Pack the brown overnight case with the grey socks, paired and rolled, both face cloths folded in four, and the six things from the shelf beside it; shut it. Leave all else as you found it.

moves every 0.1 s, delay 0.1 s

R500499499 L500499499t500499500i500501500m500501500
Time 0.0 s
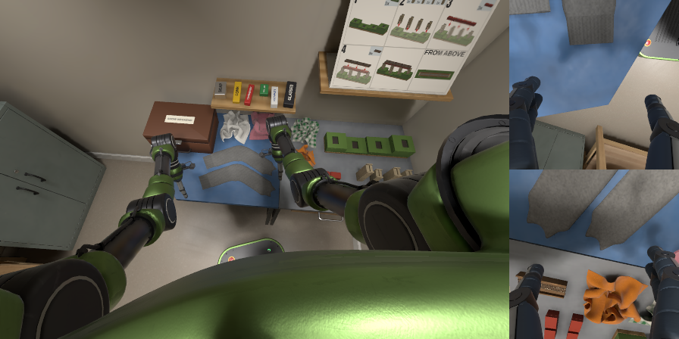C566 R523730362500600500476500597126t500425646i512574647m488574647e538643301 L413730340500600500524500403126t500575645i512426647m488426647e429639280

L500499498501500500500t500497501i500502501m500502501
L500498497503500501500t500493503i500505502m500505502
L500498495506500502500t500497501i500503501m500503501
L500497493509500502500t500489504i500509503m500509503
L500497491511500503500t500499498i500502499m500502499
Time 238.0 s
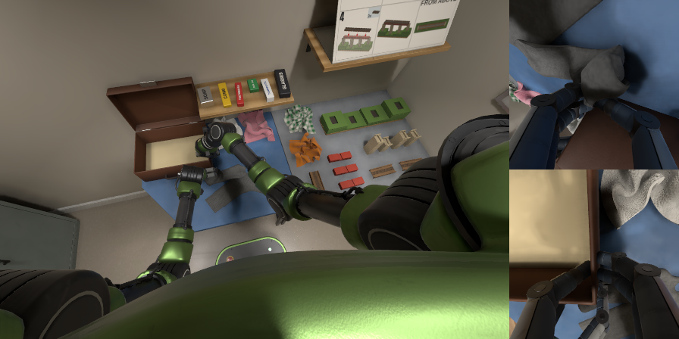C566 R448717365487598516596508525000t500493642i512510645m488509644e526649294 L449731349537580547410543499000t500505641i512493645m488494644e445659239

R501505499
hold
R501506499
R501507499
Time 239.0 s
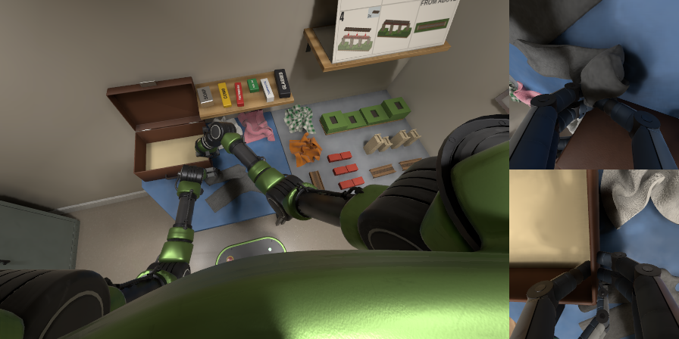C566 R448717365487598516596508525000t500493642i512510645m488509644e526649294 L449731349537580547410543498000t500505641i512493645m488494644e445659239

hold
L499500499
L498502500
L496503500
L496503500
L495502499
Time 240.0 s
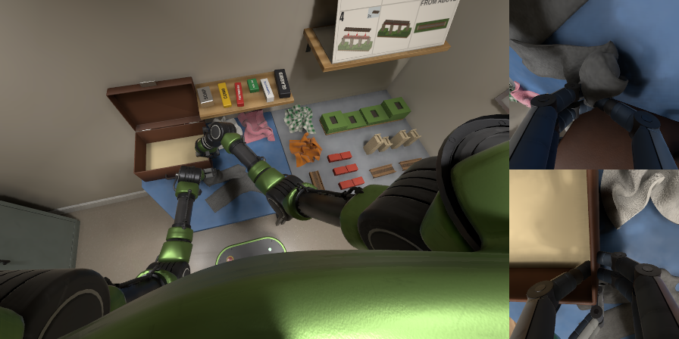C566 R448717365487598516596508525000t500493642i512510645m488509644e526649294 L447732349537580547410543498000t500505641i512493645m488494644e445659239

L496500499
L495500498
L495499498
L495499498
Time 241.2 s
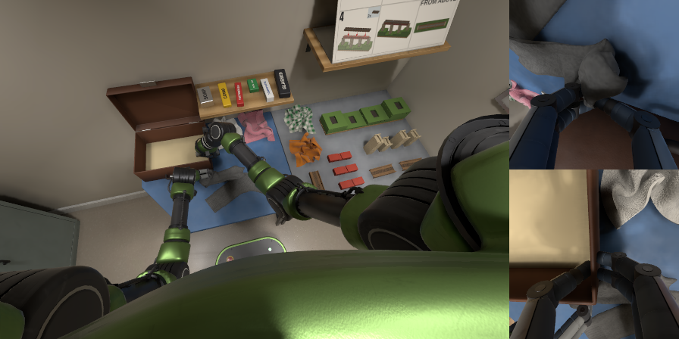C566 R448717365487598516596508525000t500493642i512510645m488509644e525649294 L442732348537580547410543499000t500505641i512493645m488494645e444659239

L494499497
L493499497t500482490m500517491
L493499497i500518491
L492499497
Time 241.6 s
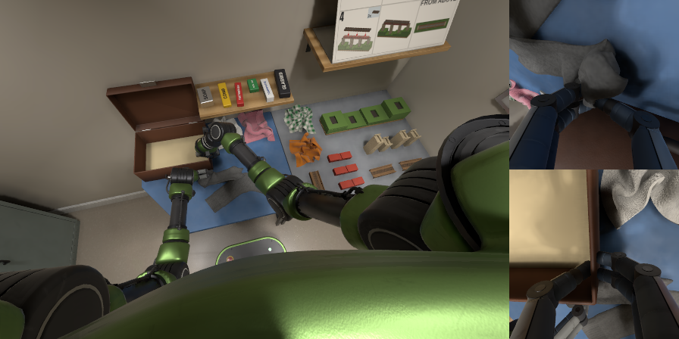C566 R448717365487598516596508525000t500493642i512509645m488509644e526649294 L440732348537580547410543499000t500504641i512493645m488493645e444659238

L492499497m500519490
hold
L496499497
hold
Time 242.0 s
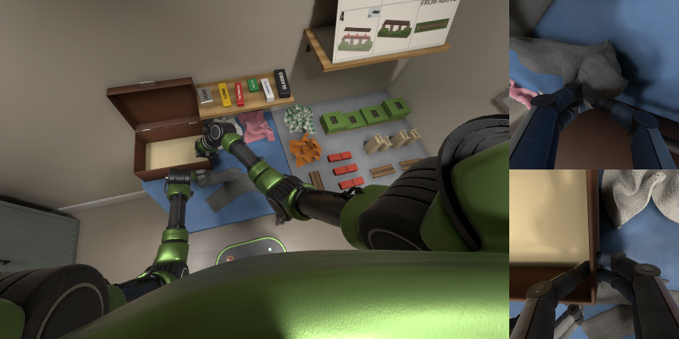C566 R448717364487598516596509525000t500492642i512509645m488508644e526649294 L439732347537580547410543499000t500504641i512493645m488492646e444659238

hold
hold
hold
hold
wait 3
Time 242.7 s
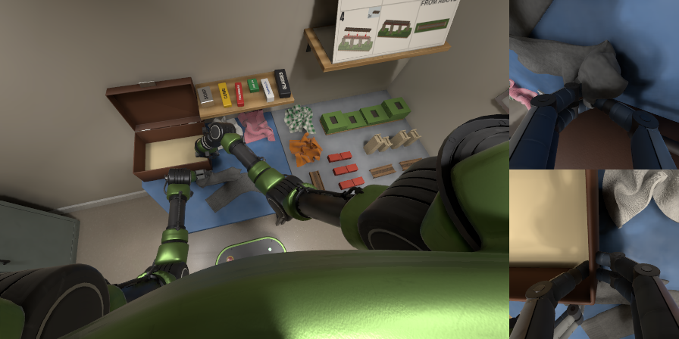C566 R448717364487598516596509525000t500491643i512508644m488507644e526649294 L439732347537580547410543499000t500504641i512493645m488492646e445659238

hold
hold
hold
hold
hold
Rt500521488i500484493m500486493
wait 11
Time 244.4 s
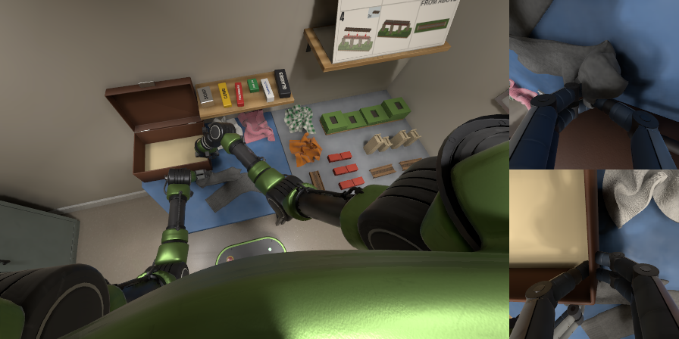C566 R448717364487598516596509525000t500491643i512508645m488507644e526649294 L439732347537580547410543499000t500504641i512493645m488492646e445659238

hold
hold
hold
hold
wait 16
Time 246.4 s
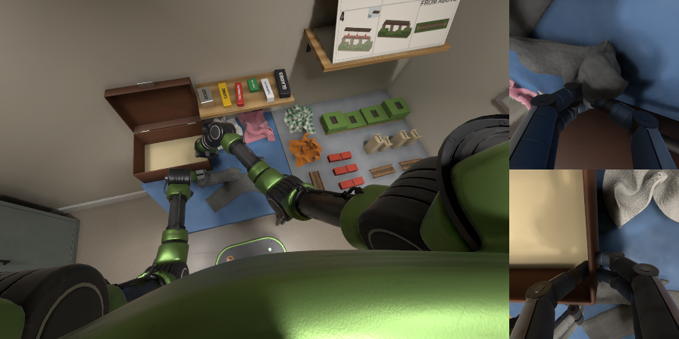C566 R448717364487598516596509525000t500491643i512508645m488507644e526649294 L439732347537580547410543499000t500504641i512493645m488492646e445659238

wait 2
L503497499
L508496500
L511494500t500482490
L513494501
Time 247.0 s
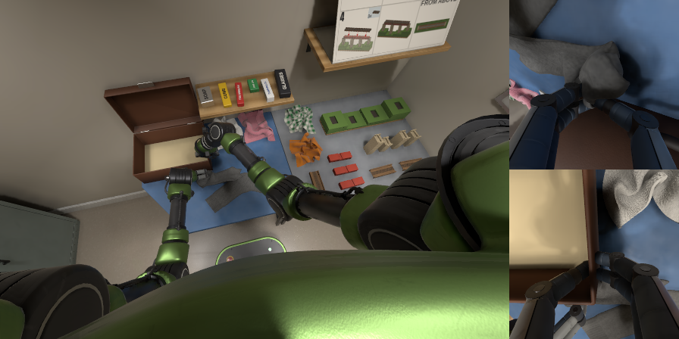C566 R448717365487598516596509525000t500491643i512508645m488507644e526649294 L440732347537580547410543499000t500504641i512493645m488492646e445659238

L514494501
L515494502i500519490
L515494502
L514495501
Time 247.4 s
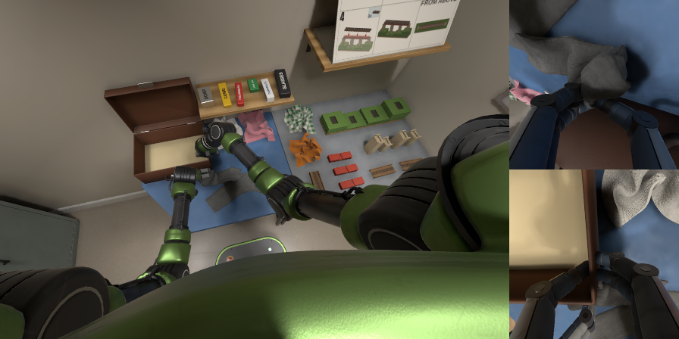C566 R448717365487598516596508525000t500491642i512508645m488508644e526649294 L444730348537580547410543498000t500503641i512492645m488493646e445659238

L510496501
hold
hold
hold
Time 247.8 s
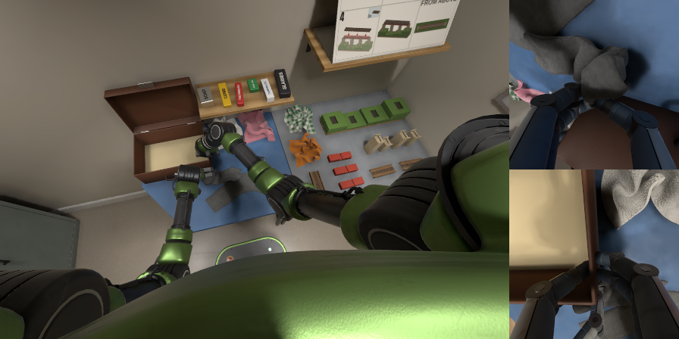C566 R448717365487598516596508525000t500492642i512508645m488508644e526649294 L447729349537580547410543498000t500503641i512492645m488493646e445659238

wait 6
R500503499
R500506500
R500507500
R500508499
R501509499
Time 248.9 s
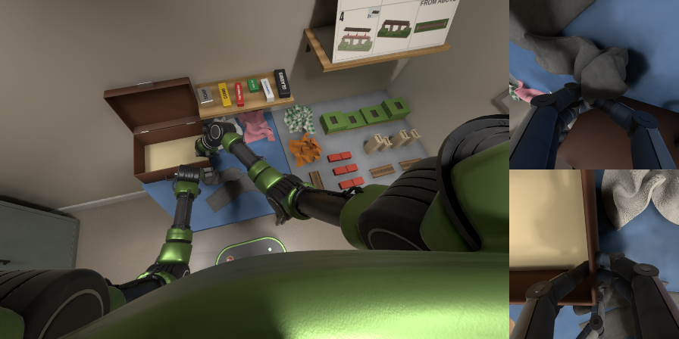C566 R448718366487598517596509525000t500492642i512508645m488508644e525649295 L447729349537580547410543499000t500503641i512492645m488493646e445659238

R502510498
R502510498
R503511497
hold
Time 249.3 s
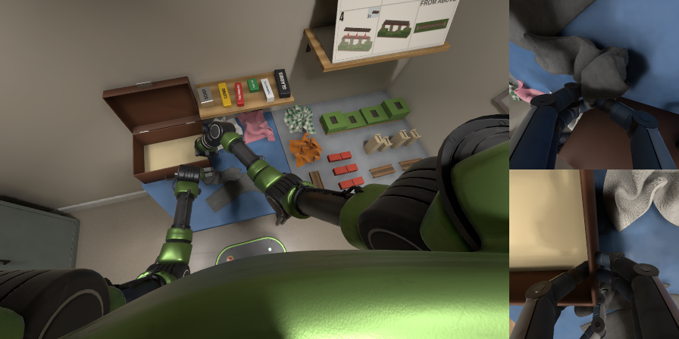C566 R447718366486598517596509525000t500492642i512508645m488508644e525648295 L447729349537580547410543499000t500503641i512492645m488493646e445659239

R504512496
hold
R505512496
R505513496
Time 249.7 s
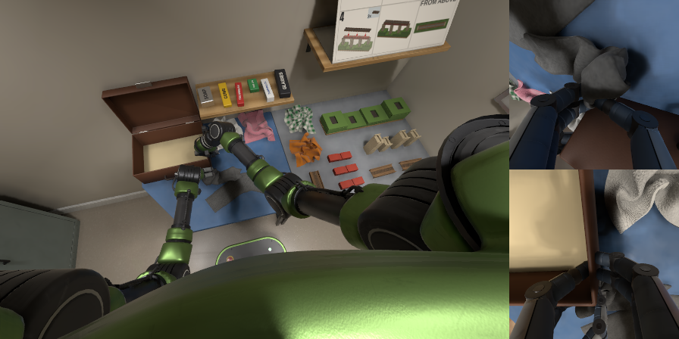C566 R447718367486598517596509525000t500491642i512507644m488508644e525648296 L447729349537580547410543499000t500503641i512492645m488493646e445659239

hold
hold
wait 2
L501499500
L501497500
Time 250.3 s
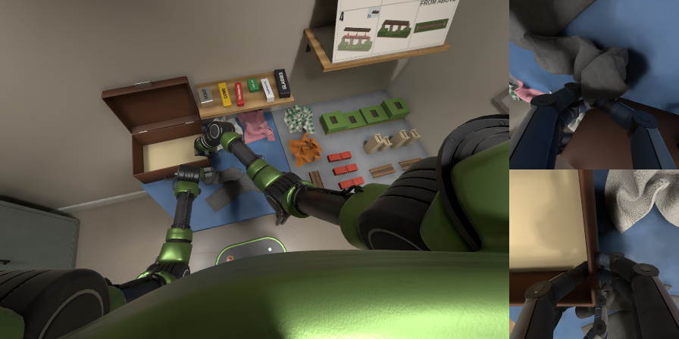C566 R448712366486598517596509525000t500491642i512507644m488508644e525642295 L448724349537580547410543499000t500503641i512492645m488493646e446653238

L501495500
L501494500
L501494500
L502493500
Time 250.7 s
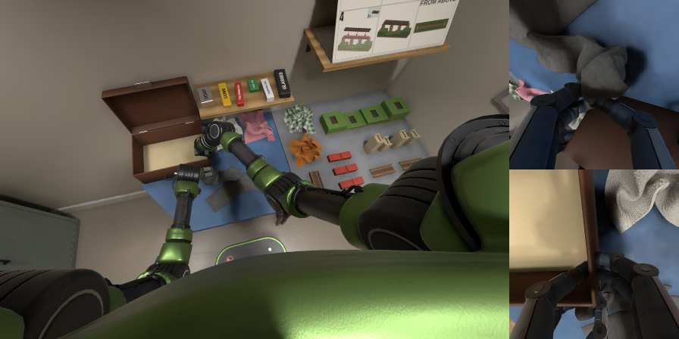C566 R448712366486598517596509525000t500491642i512507644m488508644e525642295 L449722349537580547410543499000t500503641i512492645m488493646e446653238

L502493500t500482489
L501493499
L501493499
L501493499
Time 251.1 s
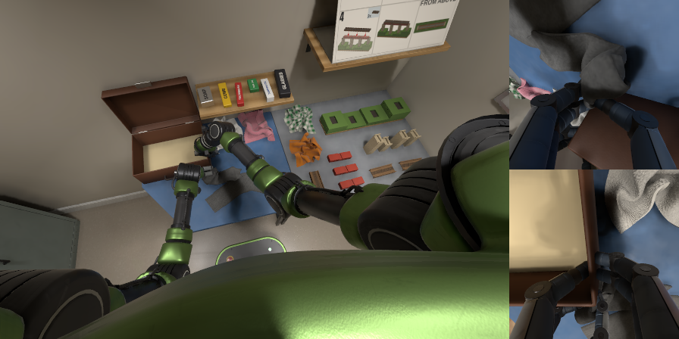C566 R446718367486598517596509525000t500491642i512507644m488507644e524648296 L448726349537580547410543499000t500504641i512493645m488493646e445659238

L501492499
L501491499
L501490499
L501490500
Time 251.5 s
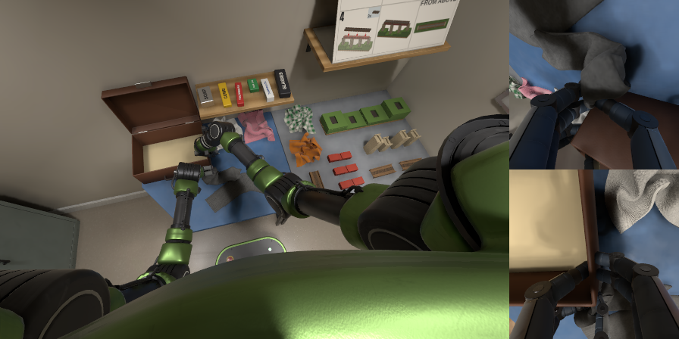C566 R447718367486598517596509525000t500491642i512507644m488507643e525648295 L448725349537580547410543498000t500504642i512493645m488494646e445659238

R506513496 L501489499
L501489499m500518490
L501489499
L501489499i500519491
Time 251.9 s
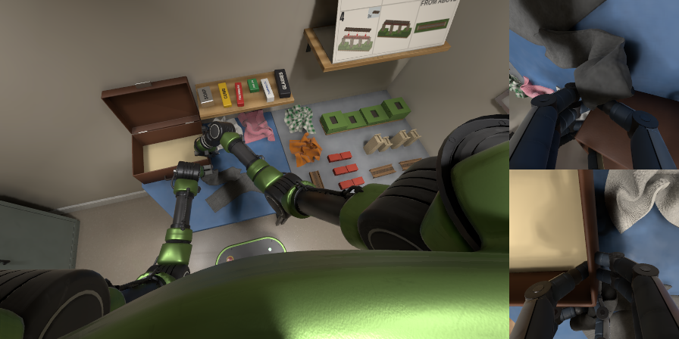C566 R447718366486598517596509525000t500491642i512507644m488507643e525648295 L448723349537580547410543498000t500504642i512493645m488495646e445659237

L501489499
L501488499t500480488
L501488499i500519490m500517490
L501487499
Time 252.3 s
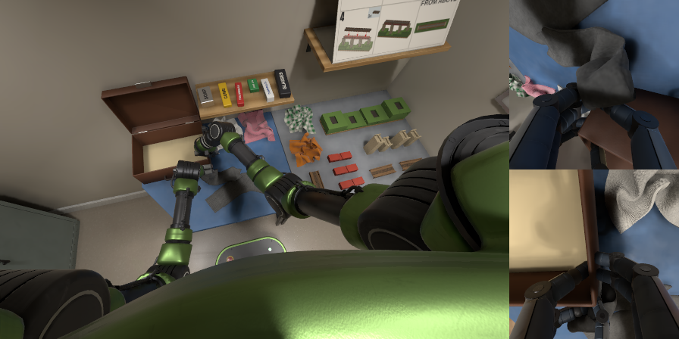C566 R447718366486598517596509525000t500491642i512507644m488507643e525648295 L449722349537581546409542498000t500506643i512495646m488496645e445659237

L501487499t500478487m500517490
L501486499
L501485499
L501485499m500518490
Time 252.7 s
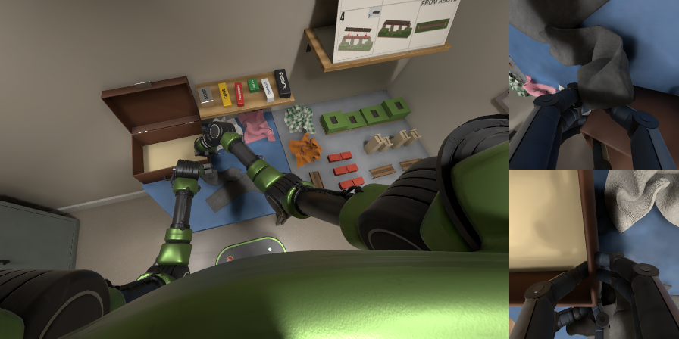C566 R447718366486598517596509525000t500491642i512507644m488507643e525648295 L449720349537581546409542498000t500506644i512495646m488496646e445659237

L501485499
R506512496 Lt500476485i500518490m500518489
Lt500475485i500519490
Lm500518489
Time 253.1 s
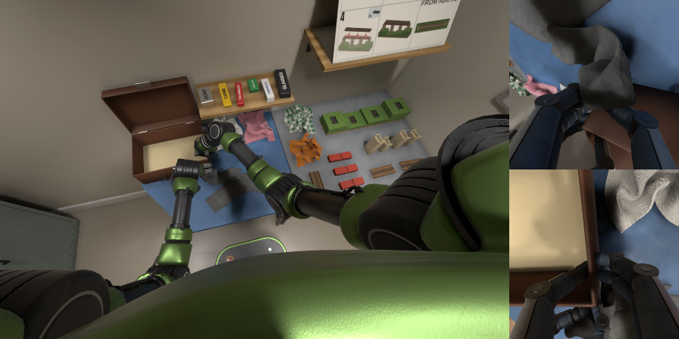C566 R447718366486598517596509525000t500491642i512507644m488507643e525648295 L449719348537581546409542498000t500507644i512496645m488496646e445659237

hold
hold
Lt500474484m500519489
hold
Li500519489
R505512497
Lm500519488
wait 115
R506513496
R506516496
R506518496
R506519496
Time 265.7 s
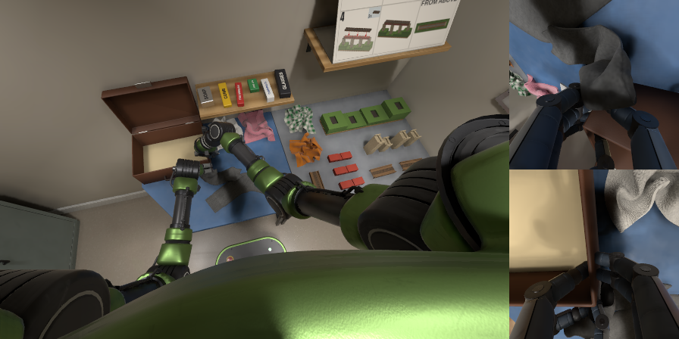C566 R447718366486598517596509525000t500491642i512507644m488507643e525648294 L449719348537581546409542498000t500508645i512497646m488497646e445659237

R506520496 Lt500473484
R506520496
R506521496 L500489500
hold
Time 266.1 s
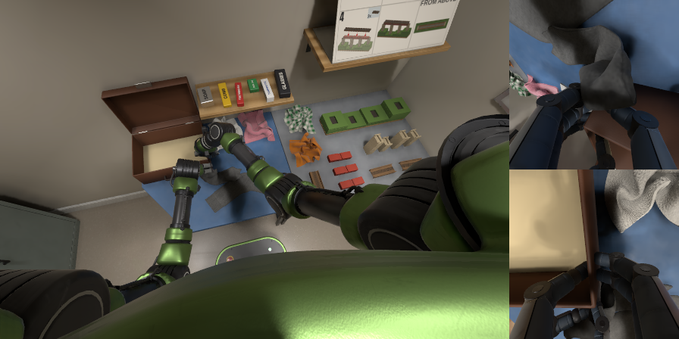C566 R447718366486597517596509525000t500491642i512507643m488507643e525648295 L449719349537581546409542498000t500508645i512497646m488497647e445659237

hold
R506521495
hold
hold
hold
hold
R506521495
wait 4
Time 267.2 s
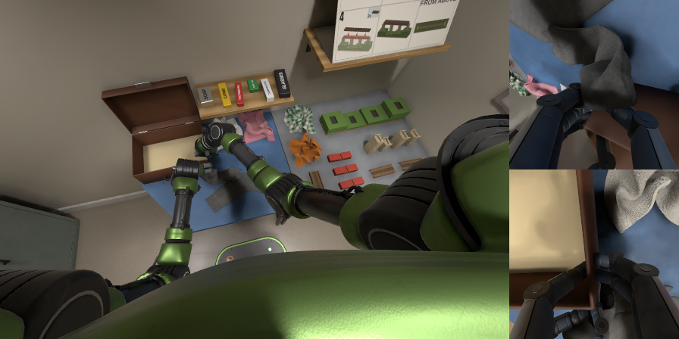C566 R447719366486597517596510525000t500490642i512506643m488506642e525648295 L449719349537581546409542498000t500508645i512497646m488497647e445659238

L500487499
L500486499
L500485499
L500484499t500472483
L500487498
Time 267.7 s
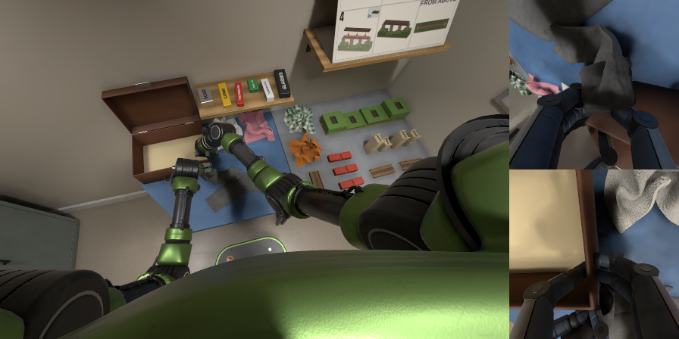C566 R447719366486597517596510525000t500490642i512506643m488506642e525648295 L449718349537581546409542498000t500509645i512498646m488498646e445659237

R506521495 L500487499i500518489
L500486499
L500485499
L500485499
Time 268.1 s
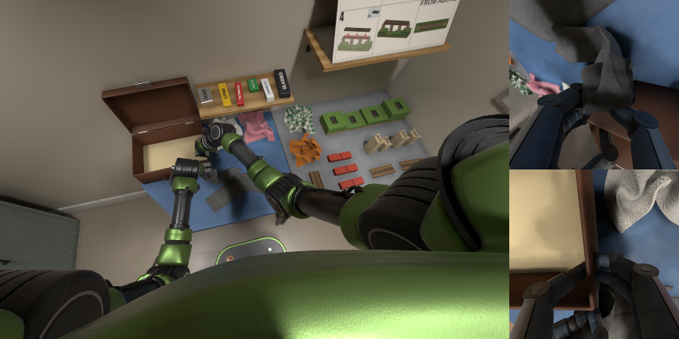C566 R447719366486597517596510525000t500490642i512506642m488506642e525648295 L449717349537581546409542498000t500509646i512498646m488498646e445659237

L500484499
L500483498t500471482
L500483498
L500483498m500518489
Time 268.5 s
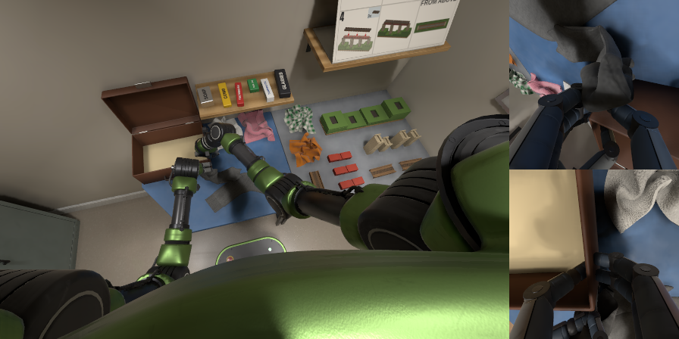C566 R447719366486597517596510525000t500490642i512506642m488506642e525648295 L449716348537581546409542498000t500510646i512499645m488498646e445659236

L500482498
L500482498
L500483498
R506520495 L500484499i500517489
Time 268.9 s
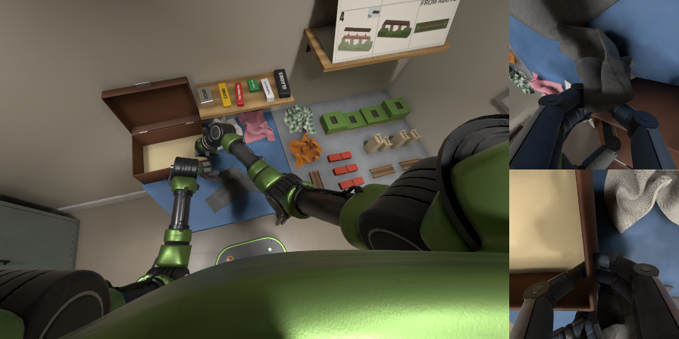C566 R447719366486597517596510525000t500490642i512506642m488506642e525648295 L449714348537581546409542498000t500510646i512499645m488500645e445659236

L499484499
hold
Lt500470481
R506520495 L500485498
hold
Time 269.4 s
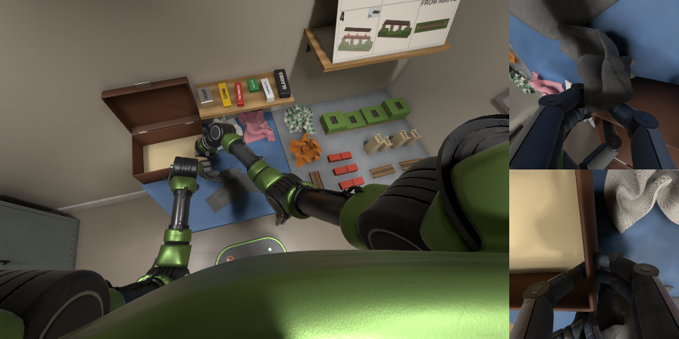C566 R447719366486597517596510525000t500490642i512506642m488506642e525648295 L449713348537581546409542498000t500510646i512499646m488500645e445659236

hold
Li500518489
R506520495
hold
L500484498
L500482497
L500481497
L500481497t500469481
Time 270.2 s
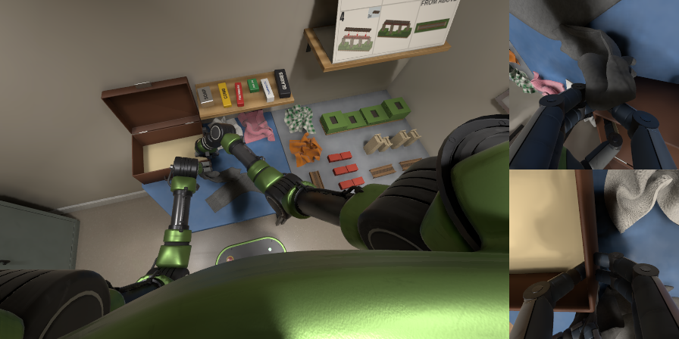C566 R447720366486597517596510525000t500490642i512506642m488506642e525648295 L449713347537581546409542498000t500511646i512499646m488500645e445659235

L500481497m500516490
L500481497t500467480
R506520495 L500480497
L500480497i500517489
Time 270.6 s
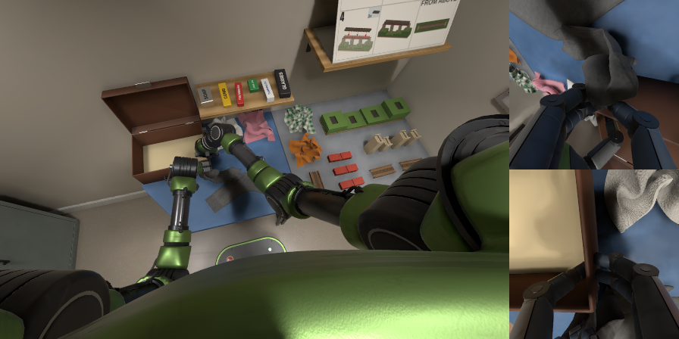C566 R447720366486597517596510525000t500490642i512506642m488506642e525648295 L450711347537581546409542498000t500513648i512501645m488502644e445659235

L500480497t500465479
L500480497m500515491
L500480497
L500480497i500516490
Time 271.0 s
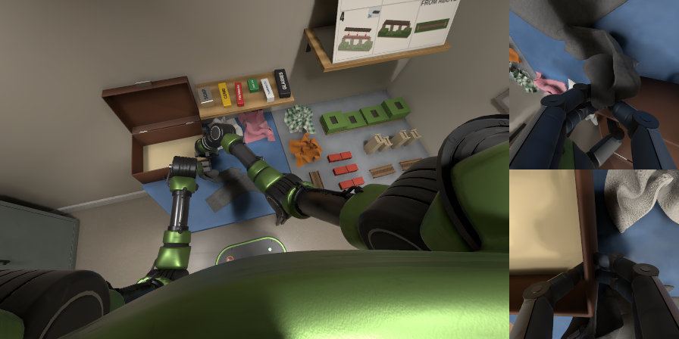C566 R447720366486598517596510525000t500490642i512506642m488506642e525648295 L450710346537581546410543498000t500513648i512502645m488503644e445659234

R506517496 L500482498
R506519496 L500481498
L500481498t500464478m500515490
L500480498
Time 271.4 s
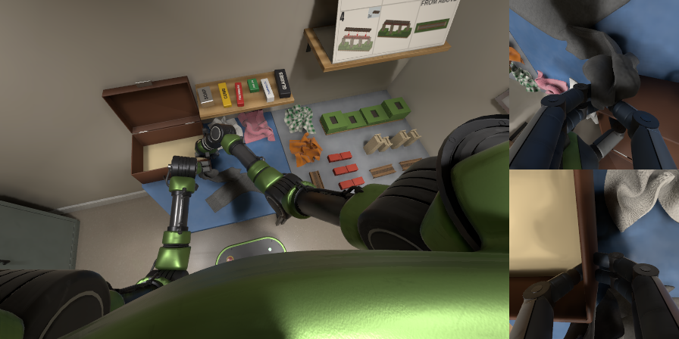C566 R447720366486597517596510525000t500490642i512506642m488506641e525648295 L450708346537581546410543498000t500514648i512502645m488503644e445659234

L500480498
L500479497
R506518496 L500481497
L501481498
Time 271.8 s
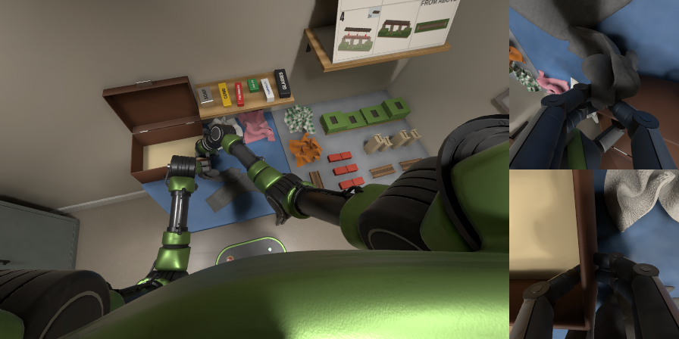C566 R447721366486597517596510525000t500490642i512505642m488505641e525648295 L450707345537581546410543498000t500514648i512502645m488503644e445659234

hold
R506520495 L500483499
hold
hold
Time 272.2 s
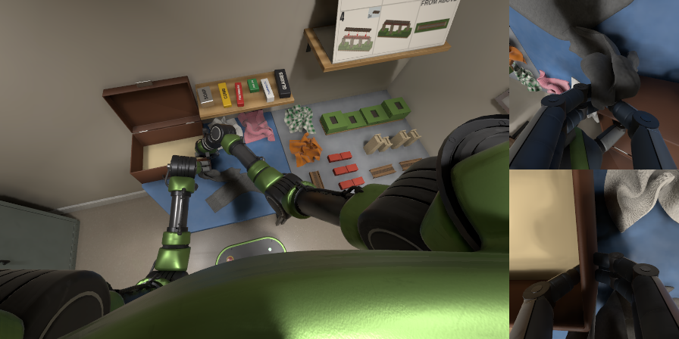C566 R447721366486597517596510525000t500490642i512505642m488505641e525648295 L450706345537581546410543498000t500514648i512502645m488503644e445659233

hold
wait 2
L499487499
L499490499
L499493500
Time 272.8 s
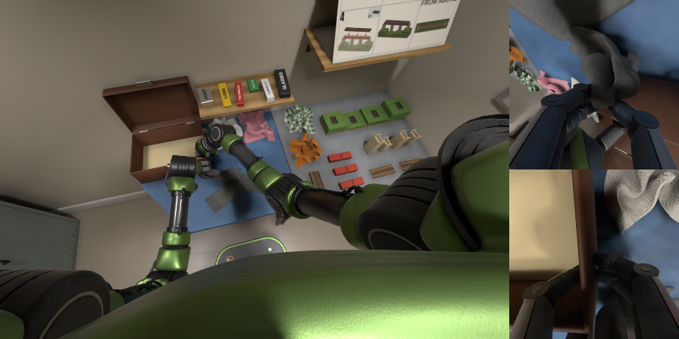C566 R447721366486597517596510525000t500490642i512505642m488505641e525648295 L450706345537581546410543498000t500514648i512502645m488503644e445659233

R506519495 L500494500
R506519496 L500495500
R506518496 L500496500
R506518496 L499496501
